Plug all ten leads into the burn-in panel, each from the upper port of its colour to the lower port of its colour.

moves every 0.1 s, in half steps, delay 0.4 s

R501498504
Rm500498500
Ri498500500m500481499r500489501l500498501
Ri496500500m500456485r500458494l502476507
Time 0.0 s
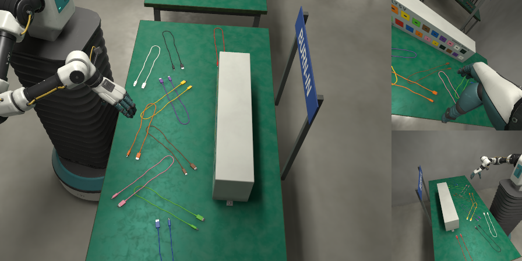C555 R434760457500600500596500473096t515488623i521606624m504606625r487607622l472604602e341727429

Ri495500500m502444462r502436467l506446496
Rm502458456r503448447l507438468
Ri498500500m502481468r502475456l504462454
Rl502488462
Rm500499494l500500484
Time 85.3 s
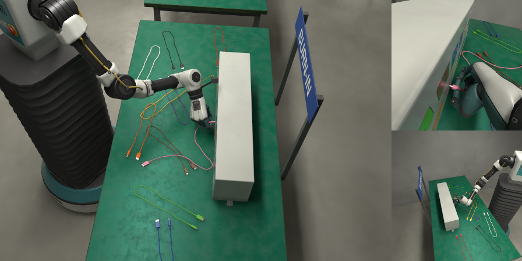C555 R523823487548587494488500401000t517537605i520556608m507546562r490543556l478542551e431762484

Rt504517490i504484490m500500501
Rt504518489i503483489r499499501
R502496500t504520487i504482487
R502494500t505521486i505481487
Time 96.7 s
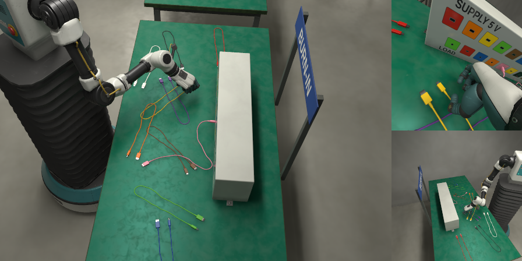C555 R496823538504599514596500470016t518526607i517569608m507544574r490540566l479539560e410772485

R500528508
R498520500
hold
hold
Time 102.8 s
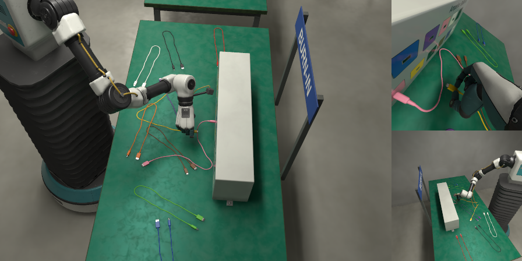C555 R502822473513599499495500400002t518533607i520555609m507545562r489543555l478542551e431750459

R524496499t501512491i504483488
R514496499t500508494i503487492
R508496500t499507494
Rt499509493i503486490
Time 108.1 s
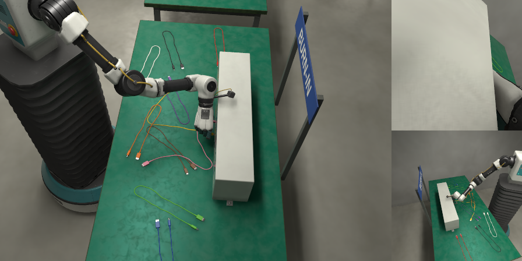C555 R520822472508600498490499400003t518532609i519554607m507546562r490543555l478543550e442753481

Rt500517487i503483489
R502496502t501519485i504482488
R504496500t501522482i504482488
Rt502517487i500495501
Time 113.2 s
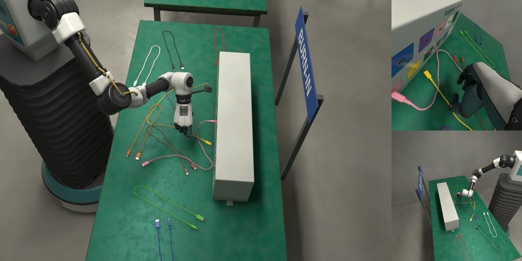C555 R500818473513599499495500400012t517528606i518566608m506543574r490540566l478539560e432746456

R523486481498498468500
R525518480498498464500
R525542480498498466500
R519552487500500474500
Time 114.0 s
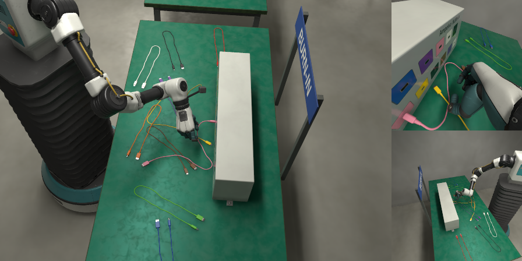C555 R508818467543590498496500400015t517526606i518568608m506543574r490540566l478539560e428744451

hold
hold
hold
R500498502
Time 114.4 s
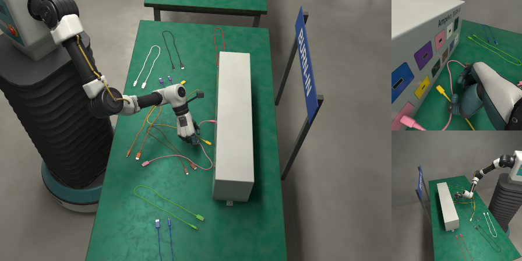C555 R510823467548588498496500400015t517526606i518568608m506543574r490540566l478539560e424751455

hold
hold
R500496504
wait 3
R522510501
R544524503
R550532503500502498500
R540534504
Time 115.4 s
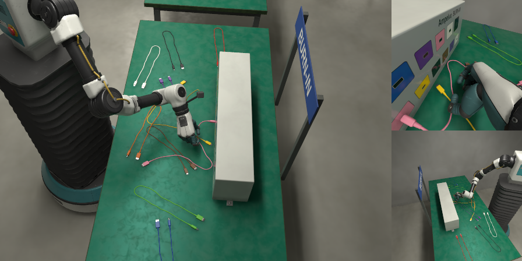C555 R510824467548588498496500400015t517526606i518568608m506543574r490540566l478539560e424752456

R522532503
R506526502
R498514502500500500500
hold
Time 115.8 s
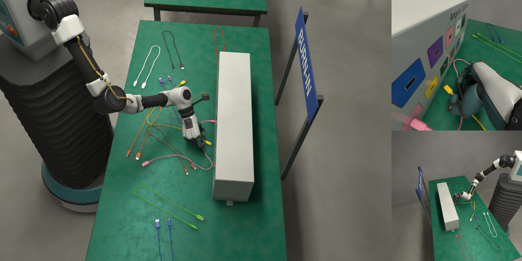C555 R517828467548588498496500400015t517526606i518568608m506543574r490540566l478539560e426756464

Ri499501500
Rt499499501
Ri499501501
Rt500504501i500496501
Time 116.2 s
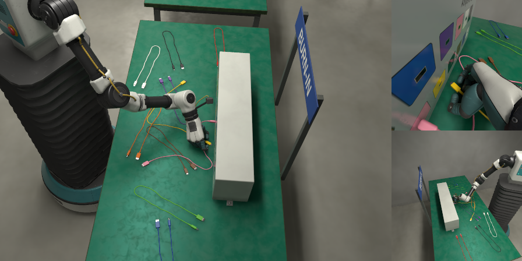C555 R520833467549587498496500400015t518526606i518568607m506543574r490540566l478539560e427760471

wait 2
Rt499503500i500495500
hold
R496506502t499498500i500496500
Ri500496501
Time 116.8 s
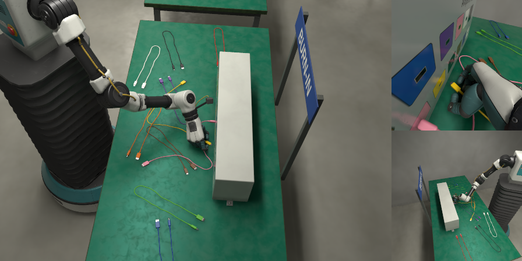C555 R520833467548587498496500400013t518527606i518566607m506543574r490540566l478539560e427760471

Rt499497501i500496501
hold
Ri501496501
Ri501496501
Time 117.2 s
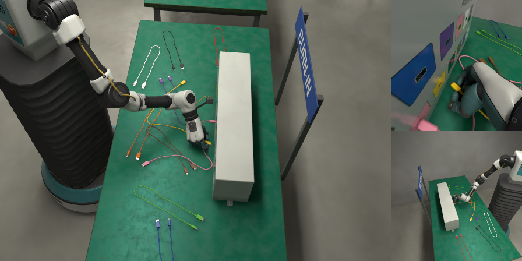C555 R520833467548587498496500400009t518529606i518563607m506543574r490540566l478539560e427760471

Ri500496501
Ri500496501
Ri500495500
hold
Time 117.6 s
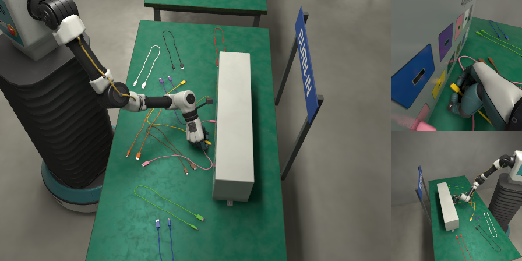C555 R520833467548587498496500400009t519527606i518559607m506543574r490540566l478539560e427760471

Rt499502500i500499499
Rt499508498i501495497m500500498r500500498l501500498
Rt500512496i502491494m500500497r500500497
R496498502t500512495i502489493m500500497l501500497
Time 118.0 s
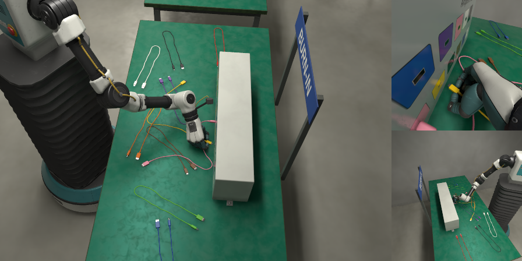C555 R520833467548587498496500400007t519527606i519555608m506543574r490540566l478539560e427760471

R498486500t500512494i503486492m500500497r500500497
R496466502i503485492m500500497r500500497l501500497
R494446506t500509495i502486492m500500497
R479436519t500504497i502490495m500500497r500500497l500500498
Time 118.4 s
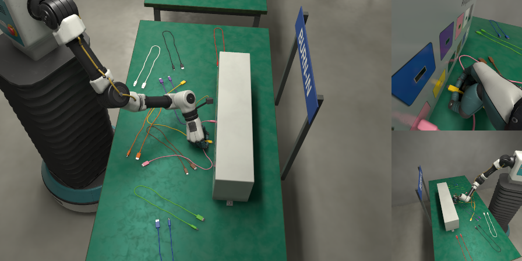C555 R520833467548587498496500400003t519531605i519554607m506543573r490540565l479539559e427760471

R460434538t500506496i503489493m500500497l500500498
R441448554500502500500t500507495i502487492m500500497r500501497l500500498
R430468566500504502500t500509494i503486491m500500497l500501498
R426494570t500510493i503485490r500501498
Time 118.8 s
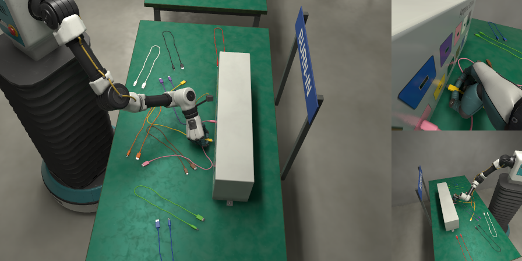C555 R520829467548588498495500400002t519533607i519555609m507543569r490540561l479539556e427757466

R426518570500504500500t500511493m500501498l500501499
R436534562r499501499l500501499
R449544549t500507495i502488492m500501499r499501499
R468544530t499503497i501491495m500501499l500501499
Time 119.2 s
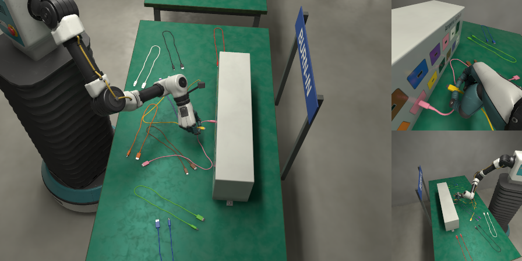C555 R511818475548587498495500400002t519533607i519555609m507544565r490541558l479539553e424754459

R483538517r500501499
R494524508
R498510502r500501499
hold
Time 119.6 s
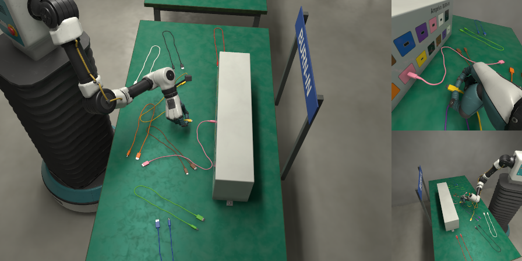C555 R496824489548588497492500400002t519533607i519555609m507545563r490542557l478541551e413765468

hold
hold
hold
hold
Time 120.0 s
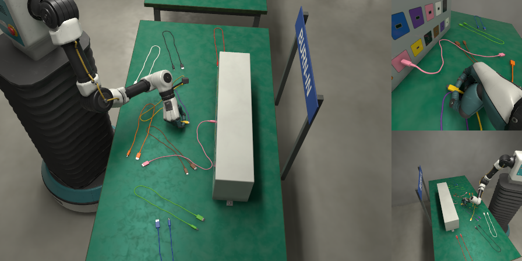C555 R494830491548588497492500400003t518533607i519555609m507545562r490543556l478542551e410768473

hold
R500498500
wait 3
R500506504
R500516506
hold
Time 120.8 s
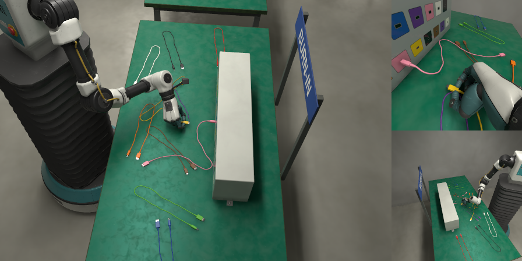C555 R494830490548588497493500400003t518533607i519555609m507545562r490543556l478542551e410768472

R500502504
R500498504
hold
hold
Rt499501498i501493496
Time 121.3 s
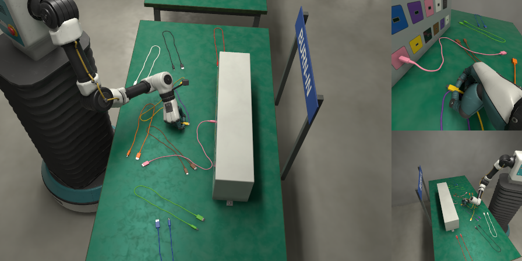C555 R494832491548588497492500400003t518533607i519555609m507545562r490543556l478542551e410769474

R498500502t499500498i501494497m500500501
R498502502r500500501l500500501
R500504502t499500499i501495498m500499502r500500502
R500506502m500499502r500499502l501499502
R500508502i501495498m500499502
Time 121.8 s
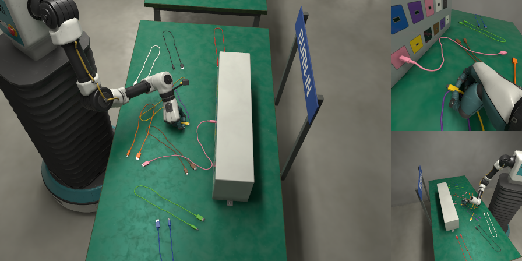C555 R494832491548588497492500400003t518533607i519555609m507545562r490543556l478542551e410769474

Rt500502499
hold
Ri501495498m500501500r500501499l500501499
Rm500501499
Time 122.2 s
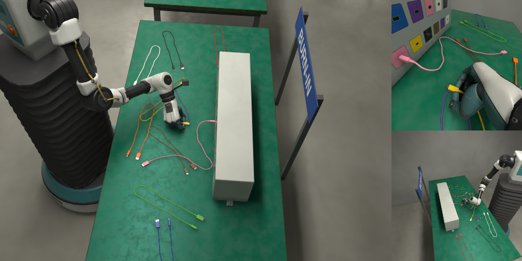C555 R494833491548587497493500400003t518531606i519554608m507545564r490543557l478542552e410769475

hold
Rt499507497i501491495m500500501r500500501l500500501
R498504500t500515493i503484490
Rt501521488i505479485m500499500
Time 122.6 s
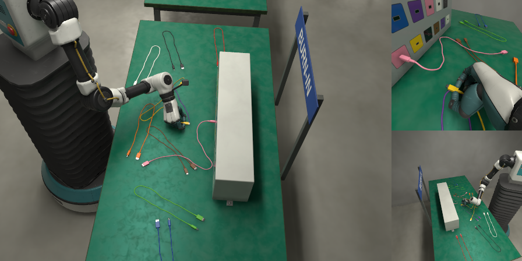C555 R494833491549587497493500400003t519531606i519554608m507544565r490542558l479541553e410769475

R498502500i505479484m500500499r500500499l501500499
Rt501520487m500500498r500500498
R498502500
hold
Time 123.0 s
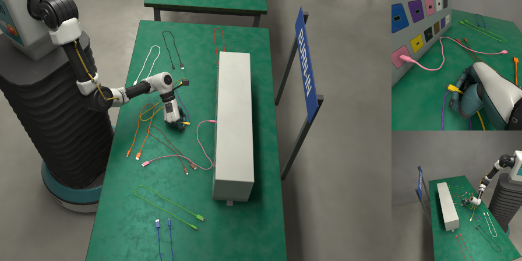C555 R494833491549587497493501400003t519532607i519554608m507545565r490543558l478541553e410769475

hold
R498484498
R500466496
R511446489t501517488m500501499r500501499l500501499
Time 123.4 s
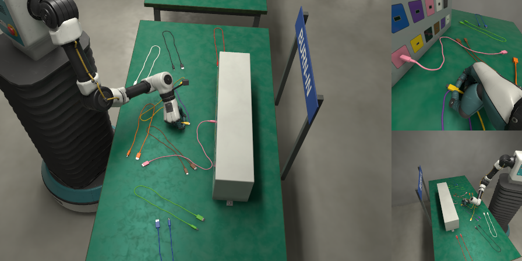C555 R494833491548587497493501400002t519533607i519555608m507545564r490542557l479541552e410769475

R523438479t500513491i504482487m500501498
R540436462498498500500t499508494i503486491r499501498l499501498
R557442447t499507495i502487492l500500499
R568468436i503487492
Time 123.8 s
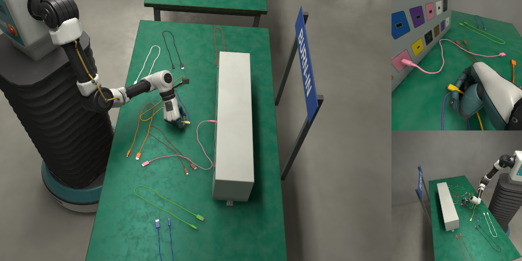C555 R494829491548588497492501400002t519533607i519555609m507545563r490542557l479541551e410768473

R568496436500498502500m500500501r500500501l501500501
R553518451
R534524470500498500500t500509493i503485490
R515518489t501512492i504483488
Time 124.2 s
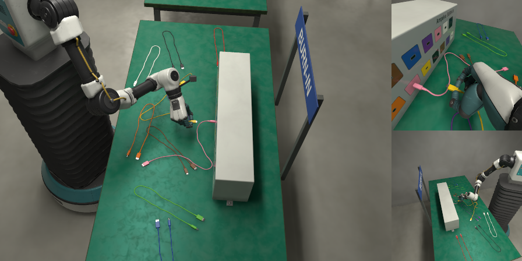C555 R504817482548587497494500400002t518533607i520555609m507546561r490543555l478542550e419759462

R502506498t501514491i504482487l500499500
Rt500510493i503485489r500500499
Rt500507495i503487492
hold
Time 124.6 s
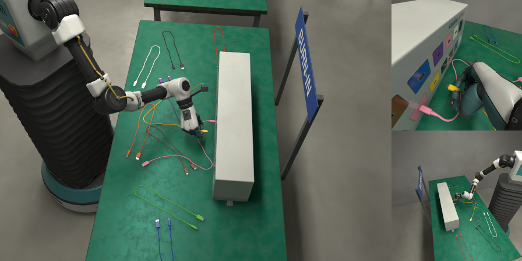C555 R514821472547588498495500400002t518533607i519555609m507546562r490543556l478543551e426754461

hold
hold
hold
R506496500500496508500
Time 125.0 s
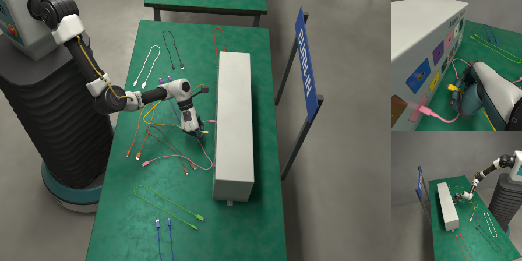C555 R514822472548588498495500400002t518533607i519555609m507546562r490543555l478542551e426755461

R514494501499494514500
R524494501499494514500
R528496502499496512500
R528496502
R522496501
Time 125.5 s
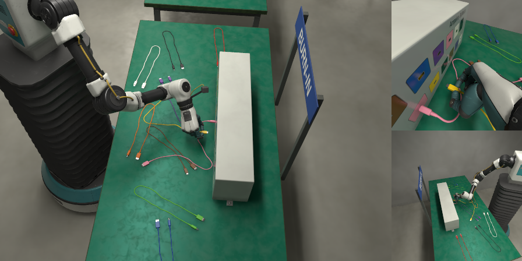C555 R514822472546589498496500400002t519533607i519555609m507546562r490543555l478542551e426755461

R512496501
R506496500
Rt500509494i503485490
Rt501511492i504483488
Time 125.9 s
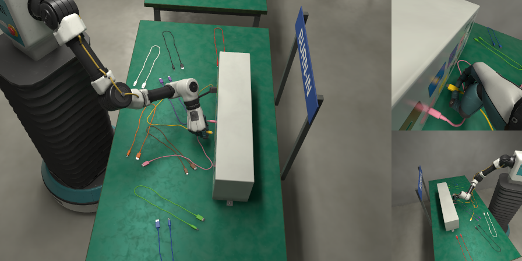C555 R519822472539592499499499400002t519533607i519555609m507546562r490543555l478542551e431754465

Rt501514491i504482486
Rt501516490i504480485
Rt502518488i505478483
Rt502519487i505477482
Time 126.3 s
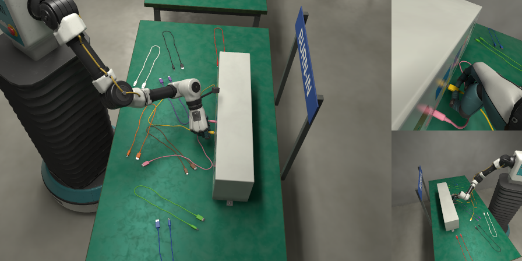C555 R521822472539592499499499400002t518533607i519555609m507546562r490543555l478542551e431755467

R500496502
R496496504
R494496502
R494498502t501517489i505479484
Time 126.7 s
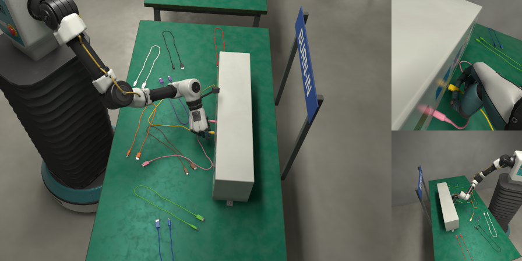C555 R521822472539592499499499400002t518533607i519555609m507546562r490543555l478542551e431755467

R498498502t500512491i504483487m500500499l500501500
R502498502t500507495i503486491r500501499l500501499
R504496500t500506495i503487492
R504496500l501500500
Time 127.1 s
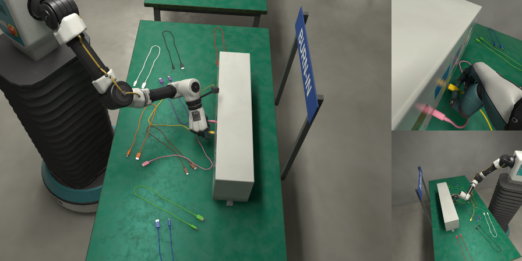C555 R520822472539592499499499400002t519534607i519555609m507546562r490543555l478542551e431755466

R504496502t500508495i503486491m500500501r500500501
R504496502t500510493i503484489
Rt501512492i504483487
Rt501515490i504481485
